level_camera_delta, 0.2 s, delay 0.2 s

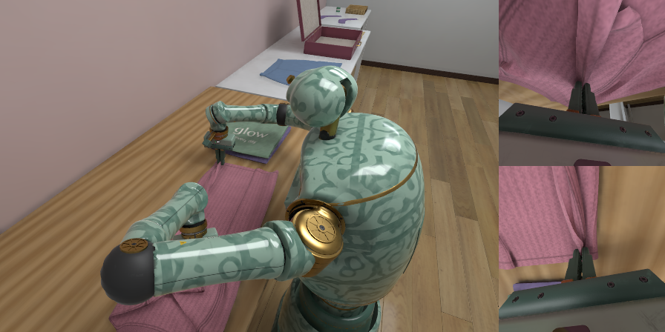R -103 700 948, 0 100 -1, -98 1 22, 4. L -112 692 429, 13 88 -45, 96 0 27, 4. Base. Camera 725, 1 61 80, 100 -2 0

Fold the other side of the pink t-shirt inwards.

R504502499500501500514 L504500500501500501514 B500500500
